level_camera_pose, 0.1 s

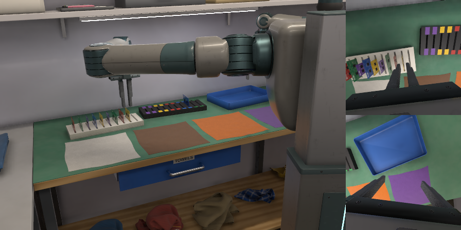R 416 375 1532, 0 100 0, 100 0 -4, 128. L -222 439 1376, 0 100 0, 91 0 42, 19. Base. Camera 534, -1 34 94, 100 4 0
R604594633500600500600500496128 L445610594500600500591500542019 B500500500

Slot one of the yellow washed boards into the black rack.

L444610594500600500591500542019
